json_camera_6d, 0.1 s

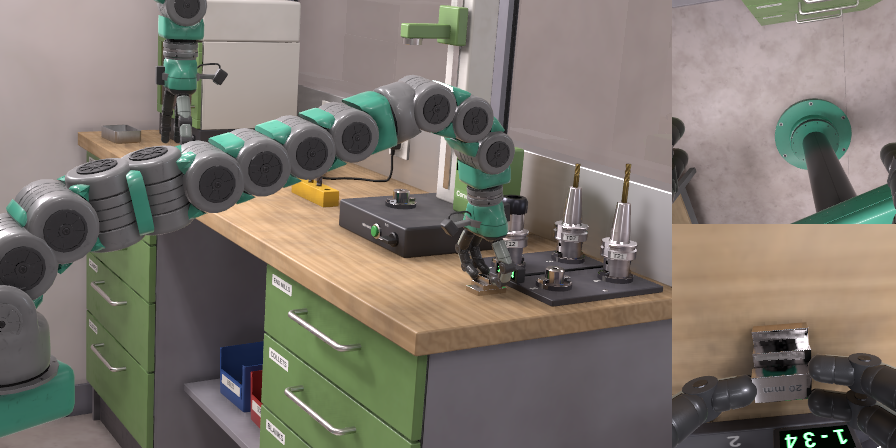R 260 98 1924, 7 93 36, -46 -29 84, 30, tips 0 -25 129, 12 22 131, -12 22 130. L -276 -143 1964, -5 97 24, 30 24 -92, 126, tips 0 75 145, 12 -74 147, -12 -74 147. Camera 1460, 5 -97 -24
{"right": {"position": [0.260, 0.098, 1.924], "rotation": [-0.883, 0.228, -0.411, -0.464, -0.286, 0.838], "gripper": 0.030, "thumb": [0.000, -0.025, 0.129], "index": [0.012, 0.022, 0.131], "middle": [-0.012, 0.022, 0.130]}, "left": {"position": [-0.276, -0.143, 1.964], "rotation": [0.952, -0.022, 0.306, 0.301, 0.244, -0.922], "gripper": 0.126, "thumb": [0.000, 0.075, 0.145], "index": [0.012, -0.074, 0.147], "middle": [-0.012, -0.074, 0.147]}}

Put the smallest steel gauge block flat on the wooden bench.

{"right": {"position": [0.260, 0.092, 1.922], "rotation": [-0.883, 0.227, -0.411, -0.464, -0.286, 0.838], "gripper": 0.014, "thumb": [0.000, -0.019, 0.127], "index": [0.012, 0.016, 0.128], "middle": [-0.012, 0.017, 0.129]}, "left": {"position": [-0.275, -0.143, 1.964], "rotation": [0.952, -0.022, 0.306, 0.302, 0.244, -0.922], "gripper": 0.126, "thumb": [0.000, 0.075, 0.145], "index": [0.012, -0.074, 0.147], "middle": [-0.012, -0.074, 0.147]}}
